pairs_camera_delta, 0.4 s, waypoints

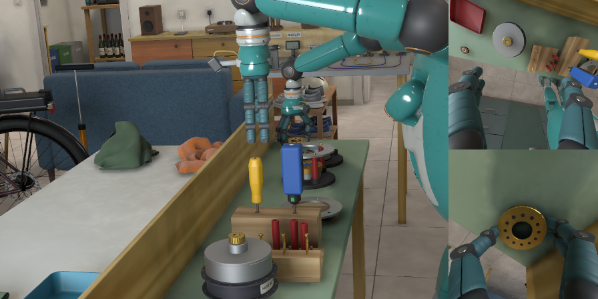R 236 -30 2412, 7 96 26, -84 20 -50, 71, tips 0 -47 146, 12 41 146, -12 41 146. L 63 -44 1318, 7 96 26, 7 -26 96, 126, tips 0 75 145, 12 -74 147, -12 -74 147. Base. Camera 637, -7 -96 -26

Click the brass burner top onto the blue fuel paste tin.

R: position x=-4 y=-58 z=-15 grip=-15 thumb thumb_x=+0 thumb_y=+35 thumb_z=-8 index index_x=+0 index_y=-30 index_z=-7 middle middle_x=+0 middle_y=-30 middle_z=-6 | L: position x=+0 y=+0 z=+0 | base forward=+0 left=+0 turn_left=+0.0
